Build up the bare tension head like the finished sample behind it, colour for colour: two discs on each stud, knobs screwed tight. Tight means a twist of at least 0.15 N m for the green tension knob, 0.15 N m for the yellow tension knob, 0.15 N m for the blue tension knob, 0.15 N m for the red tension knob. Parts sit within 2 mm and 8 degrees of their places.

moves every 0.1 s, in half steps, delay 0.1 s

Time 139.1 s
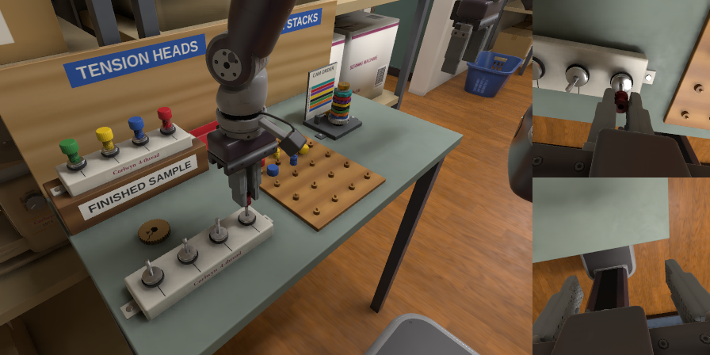C539 R609566426500600500574500567094e639451399 L496595349500600499575500566015e533480336

L504510499
L504510499
L503510498
L502508499
L502508499
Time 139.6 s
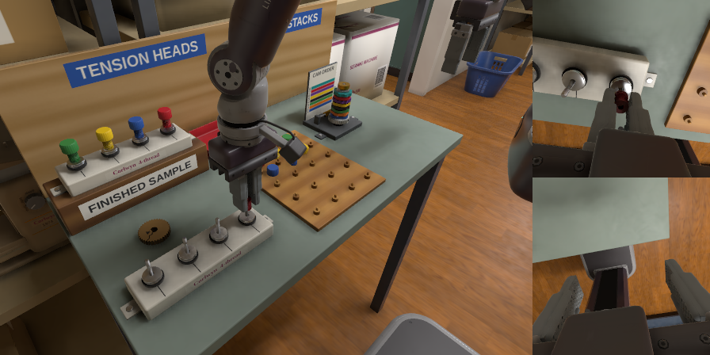C539 R609566426500600500574500567094e639451399 L496598349500600499575500566015e532482337

L503510500
L503510500
L502508499
L502508499
L502506499
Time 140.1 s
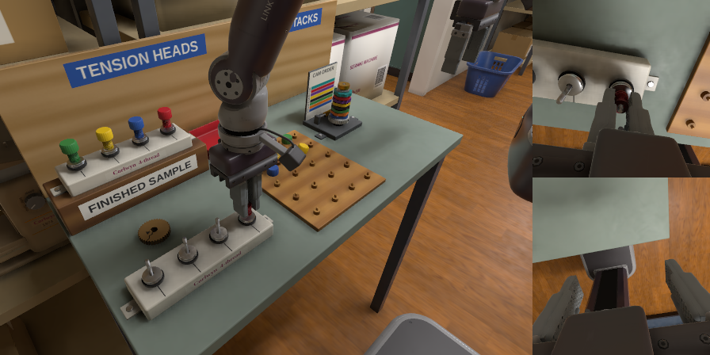C539 R609566426500600500574500567094e639451399 L496601349500600499575500566015e530484337

L503502500
hold
hold
hold
L502498499501500502511
hold
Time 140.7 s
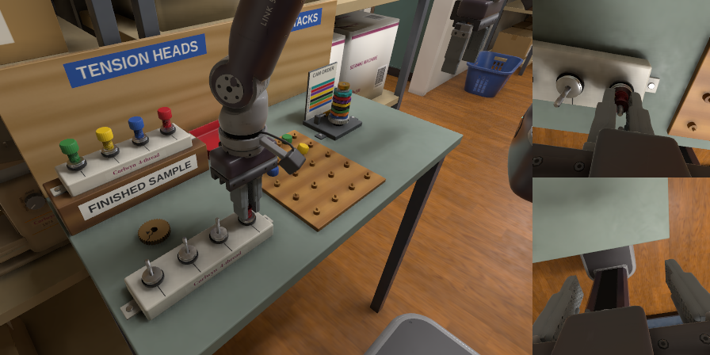C539 R609566426500600500574500567094e639451399 L496602349500600499575500566015e530485337

L502498499500500500500
hold
L503486500
L503466500
L507452512
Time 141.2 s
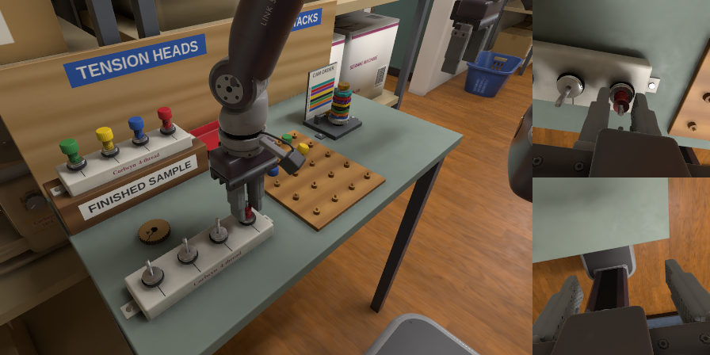C539 R609566426500600500574500567094e639451399 L496601349500600500575500566026e530484337

L519454533500500500503
L531468556
L539488578
L545504589
L546514593
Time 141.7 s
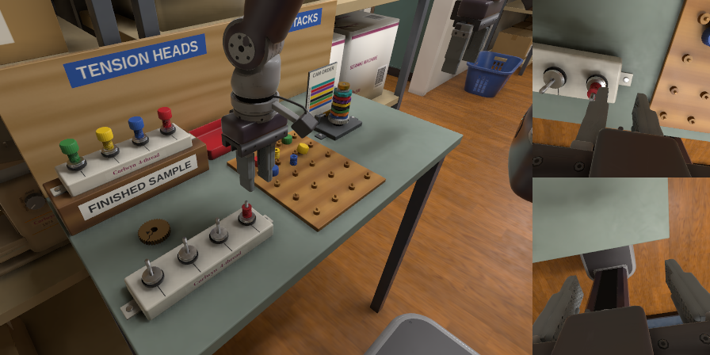C539 R610566425500600500574500567094e639451399 L501593360500600499575501566029e537478343

L547518592
L546518590
L546518590
L545518591
L541522584
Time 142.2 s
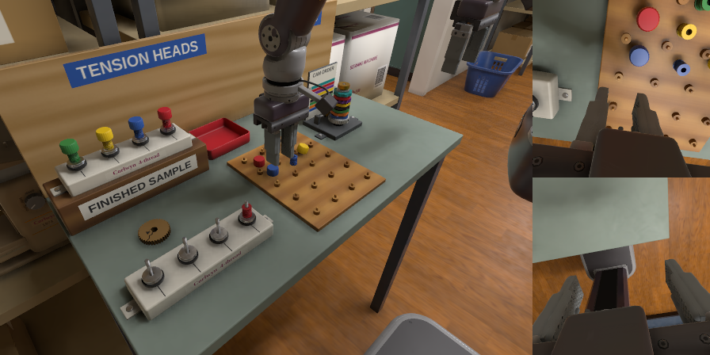C539 R609566426500600500574500567094e639451399 L513597383500600499575501566029e543483358

L535524568
L527524550
L517524530
L507518512
hold
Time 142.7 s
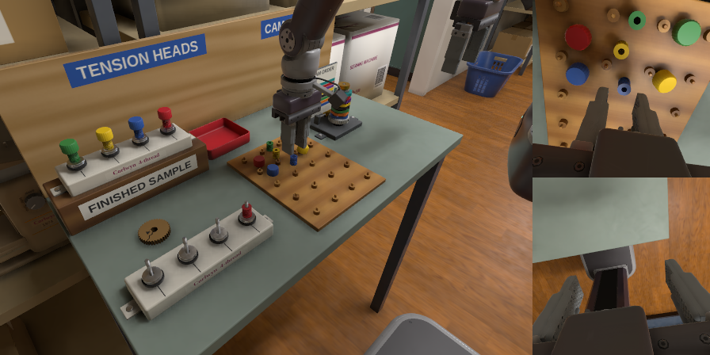C539 R610566426500600500574500567094e639451399 L520603400500600499575501566029e547490368

L500500500
hold
hold
L502512499
L502524499
L500528497
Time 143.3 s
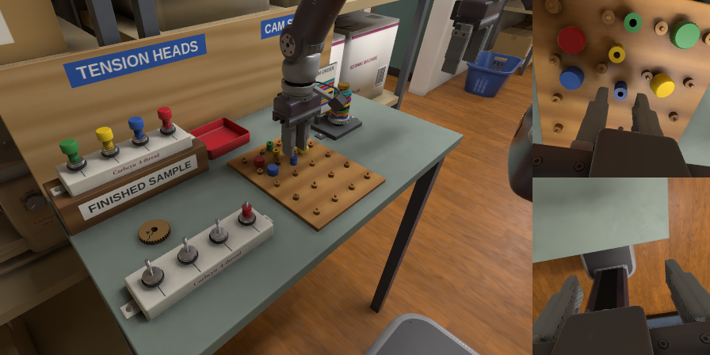C539 R610566426500600500574500567094e639451399 L520605400500600500575500566029e547492369

L499522498
L502514499
L502508499
hold
hold
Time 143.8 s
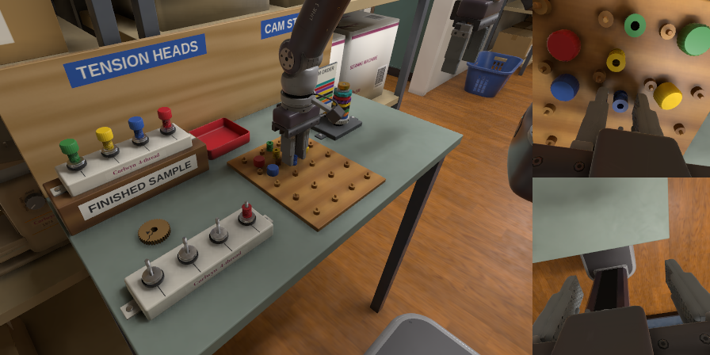C539 R610566426500600500574500567094e639451399 L520611400500600500575500566029e546496370

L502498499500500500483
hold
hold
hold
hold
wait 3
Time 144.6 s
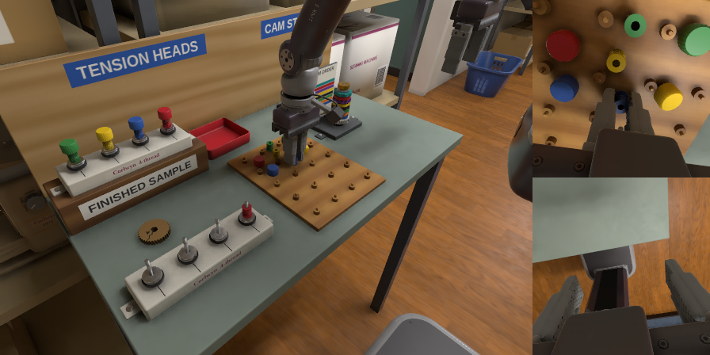C539 R610566426500600500574500567094e639451399 L520611400500600500575500566016e545496370

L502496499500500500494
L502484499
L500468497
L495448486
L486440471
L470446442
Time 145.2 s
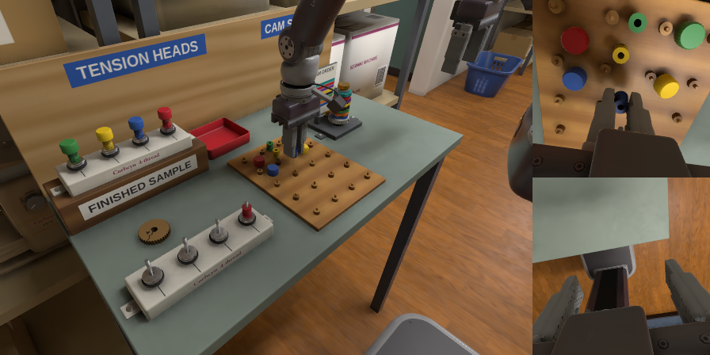C539 R610566426500600500574500567094e639451399 L519604399500600500575500566016e546491368

L455460419
L447470407
L445474404
L446474403
L446474403
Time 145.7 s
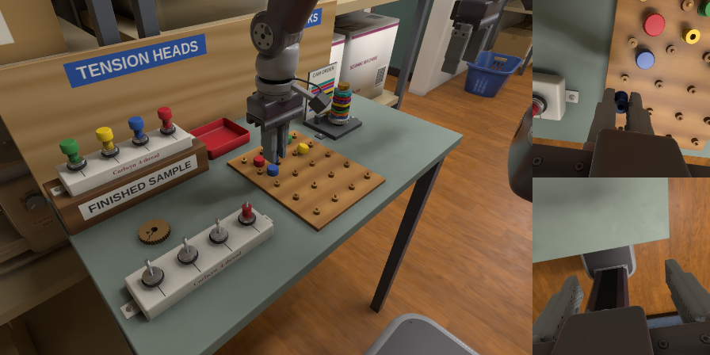C539 R609566426500600500574500567094e639451399 L507594377501600500575499566016e541482355

L446478403
L445484401
L445490401
L445494404
L452498414
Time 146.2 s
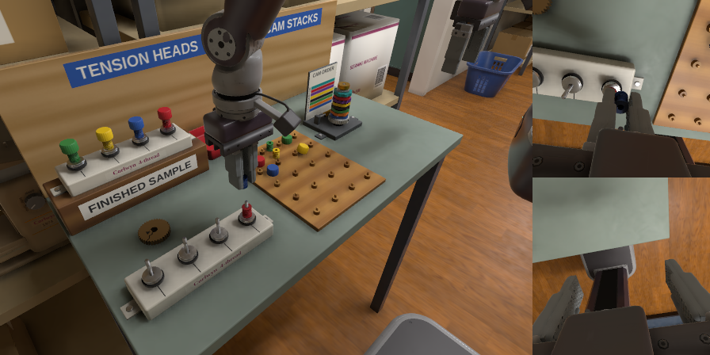C539 R609566426500600500574500567094e639451399 L493590352501600500575499566016e534479339

L461500430
L475506452
L484508472
L496506488
L500502497
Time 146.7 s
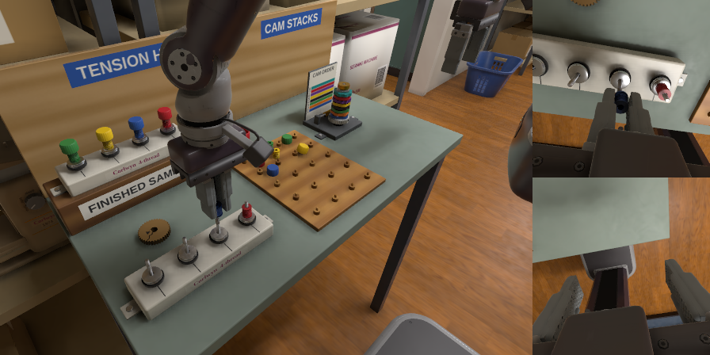C539 R609566425500600500574500567094e639451399 L485592339500600500575500566016e529481329

hold
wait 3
L503500500
L503504500
L503508500
L502510499
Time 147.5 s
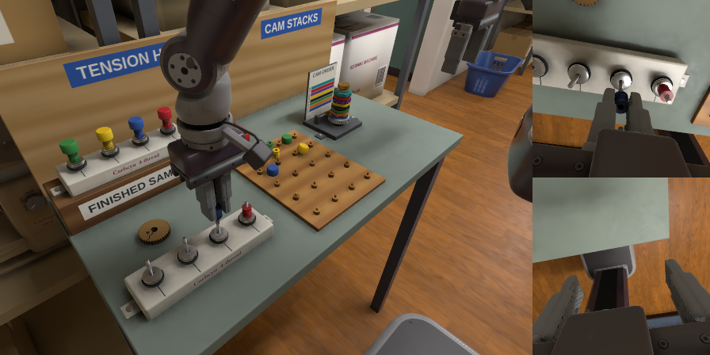C539 R609566426500600500574500567094e639451399 L485593339500600499575500566016e529482329

L502510499
L502510499
L503508500
L503508500
L503508500
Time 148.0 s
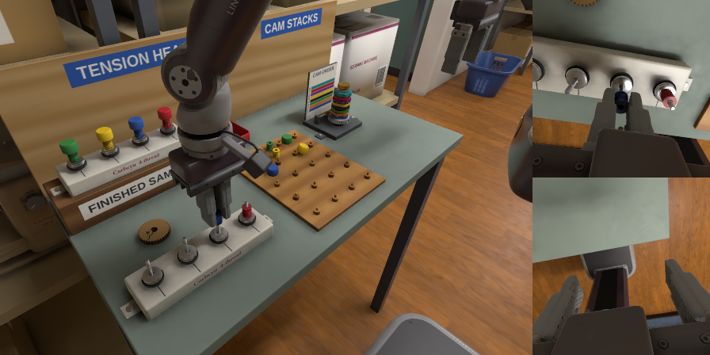C539 R609566426500600500574500567094e639451399 L485596339500600499575500566016e527484330

L503510500
L503510500
L502510499
L502508499
L503508498
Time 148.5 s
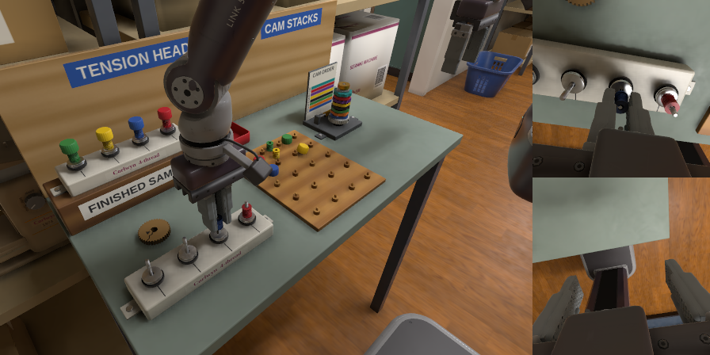C539 R609566426500600500574500567094e639451399 L485599339500600499575500566016e526487330

L504508499
L503510500
L503508500
L503504500
hold
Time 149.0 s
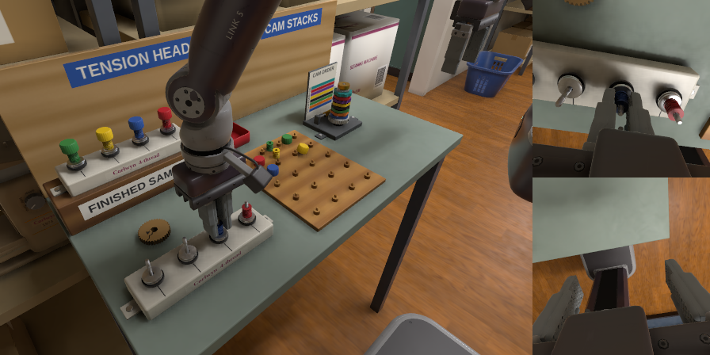C539 R609566426500600500574500567094e639451399 L485602339500600499575500566016e525489330

hold
L502498499500500500511
hold
hold
hold
L504494499
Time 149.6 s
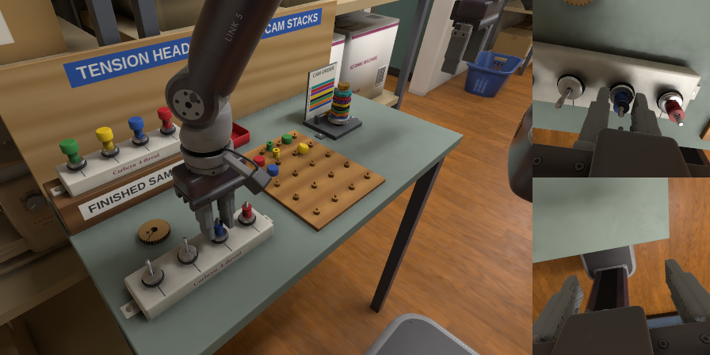C539 R609566426500600500574500567094e639451399 L485602339500600499575500566027e525489330

L504474499
L505456504500500500503
L511450525
L521458549
L531476576
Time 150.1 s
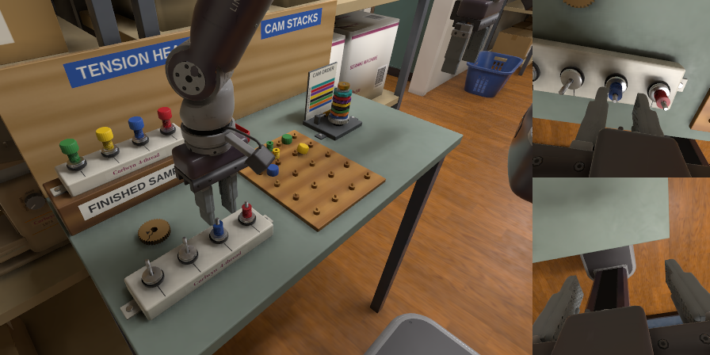C539 R609566425500600500574500567094e639451399 L486594342500600500575500566030e528484331

L537492594
L540502602
L543506603
L543510603
L543514603503500500500
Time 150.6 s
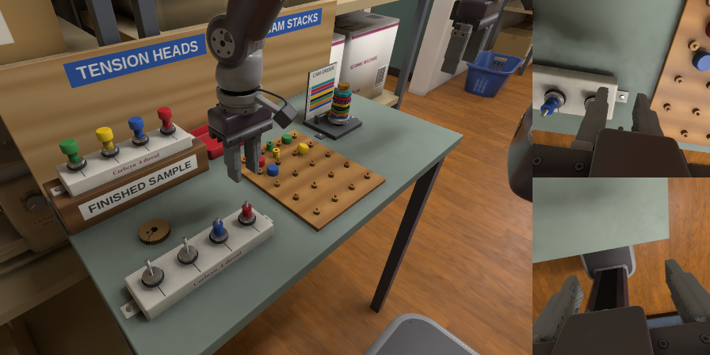C539 R609566426500600500574500567094e639451399 L495593366500600499575501566030e534482345

L540518602
L540520602
L540520602
L540520599
L535520588
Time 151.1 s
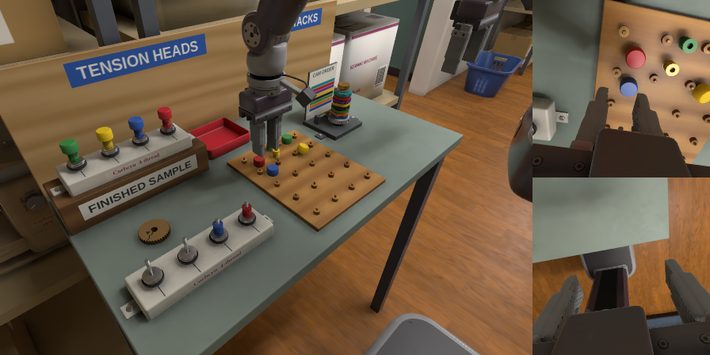C539 R609566426500600500574500567094e639451399 L505598393500600499575500566030e540489360

L528524569
L517524544
L511524522
L506516508
hold
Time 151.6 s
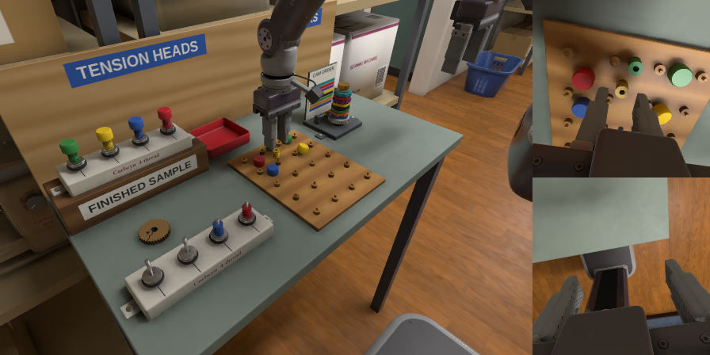C539 R610566426500600500574500567094e639451399 L511604406500600500575500566030e543497370

hold
hold
hold
L502512499
L500524500
L500526500
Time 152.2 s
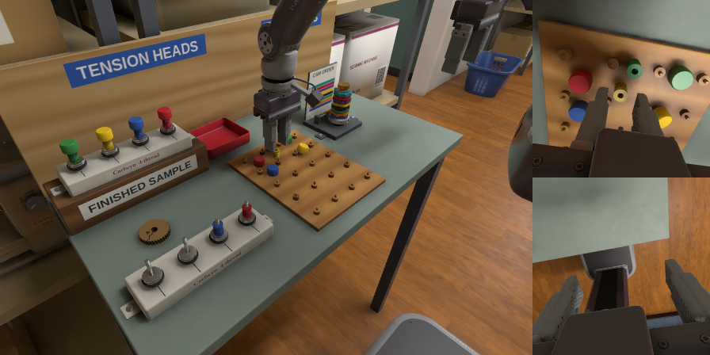C539 R610566426500600500574500567094e639451399 L511607406500600500575500566030e543498370

L500520500
L502512499
L502508496
hold
hold
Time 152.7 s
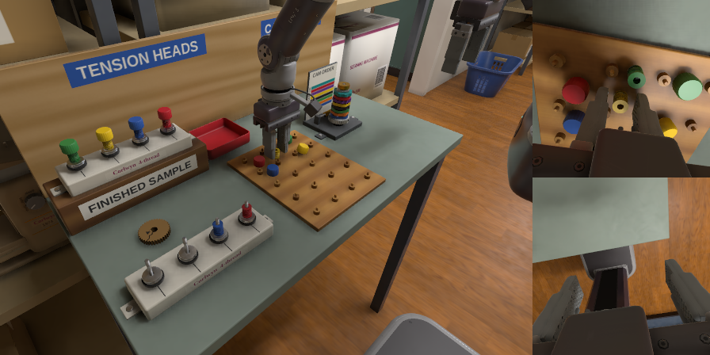C539 R610566426500600500574500567094e639451399 L510611407500600500575500566030e542502371

L502498499500500500483
hold
hold
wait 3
L502494499500500500494
L502482499
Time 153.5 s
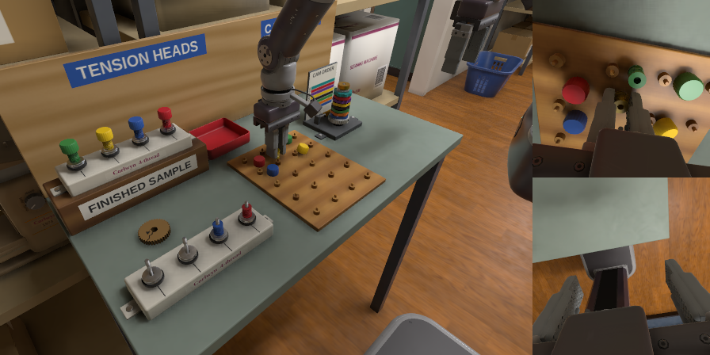C539 R610566426500600500574500567094e639451399 L511611407500600500575500566016e542503371

L500466497500500500494
L494450485
L486440468
L474448437
L461462412
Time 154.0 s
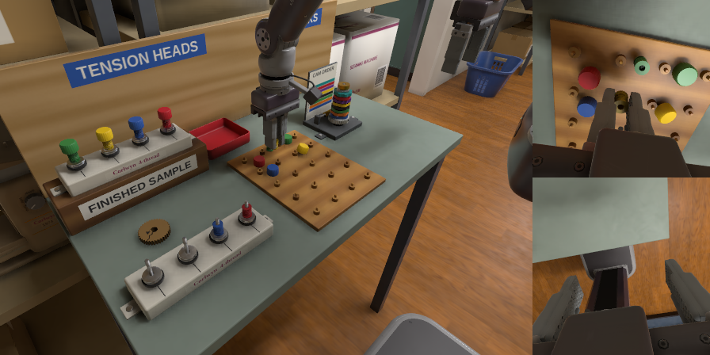C539 R610566426500600500574500567094e639451399 L509602404500600500575500566016e542495368

L453472398
L452476394
L453478395
L453476395
L453478395
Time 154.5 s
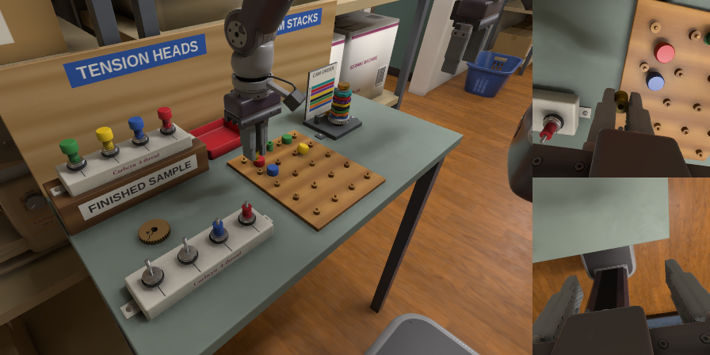C539 R609566426500600500574500567094e639451399 L497594379501600501575499566016e536485353

L453480395
L452486394
L452492394
L452498394
L453498395
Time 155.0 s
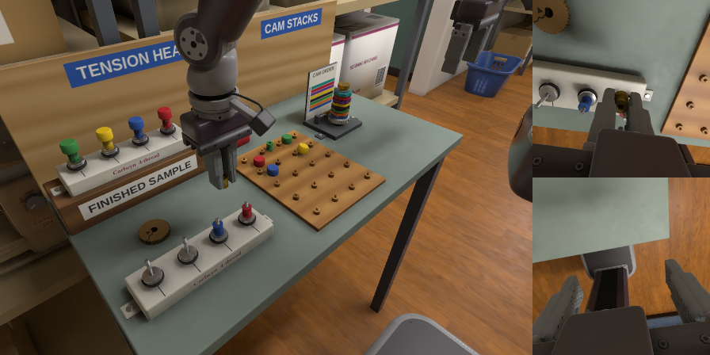C539 R609566426500600500574500567094e639451399 L485590352501600500575499566016e530482336

L458500409
L467502425
L475506446
L485508466
L494504485
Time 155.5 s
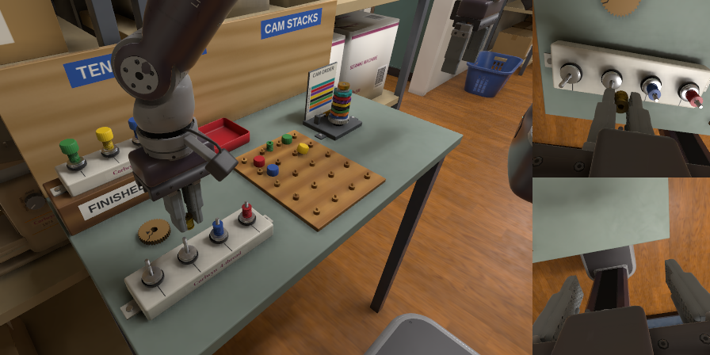C539 R609566425500600500574500567094e639451399 L475591331501600500575499566016e525486324

L501500494
hold
hold
hold
L502500499
L502502499
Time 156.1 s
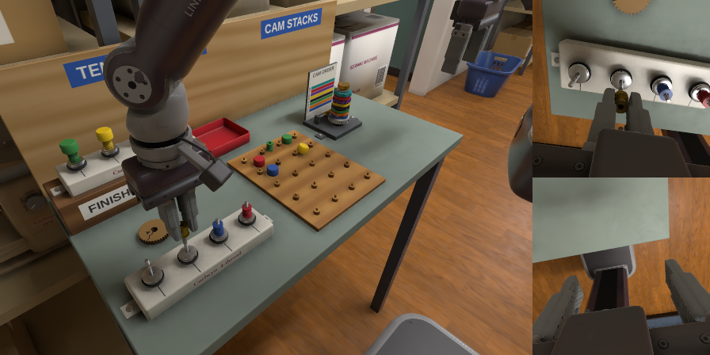C539 R609566426500600500574500567094e639451399 L474592329500600500575500566016e524487323

L503504500
L503506500
L503508500
L504510499
L504510499
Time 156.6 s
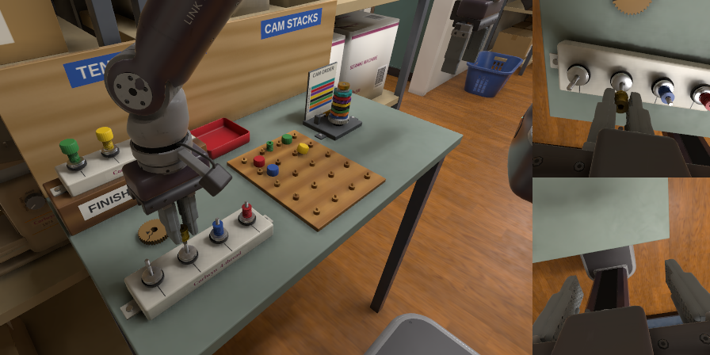C539 R609566426500600500574500567094e639451399 L474594328500600500575500566016e523488323

L503508500
L502508499
L503508500
L503508500
L503508500
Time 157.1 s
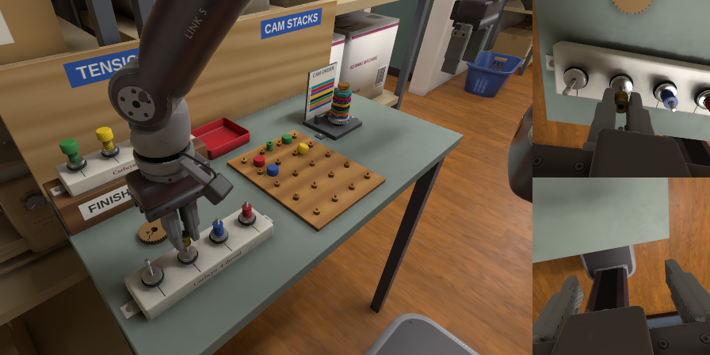C539 R609566426500600500574500567094e639451399 L474597328501600500575500566016e522490323

L502510499
L502510499
L503510500
L503508500
L503508500
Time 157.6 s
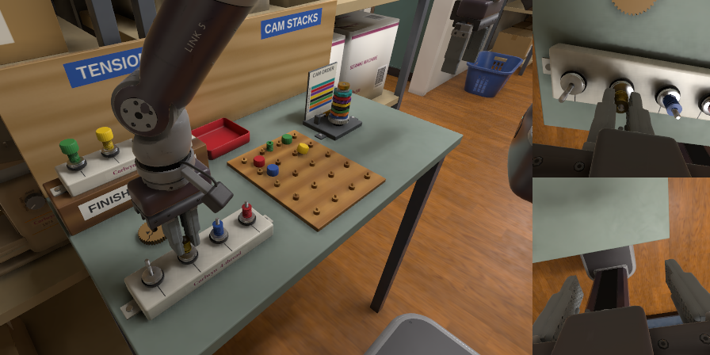C539 R609566425500600500574500567094e639451399 L474600328500600500575500566016e521493323

L503508500
hold
hold
hold
L504498499500500500511
hold
